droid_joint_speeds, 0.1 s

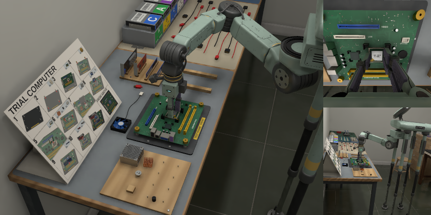R joints 45 98 -83 122 -79 92 78, 612 116 39, 0 0 -100, -1 -100 0, 33. Torso joints 601. Base. Camera 302 1089 936, 26 -71 -65, -94 -33 -1

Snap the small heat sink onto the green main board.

[-0.03, 0.09, 0.14, -0.05, 0.15, 0.07, 0.00, 0.72, 0.000, 0.000, 0.000, 0.00]
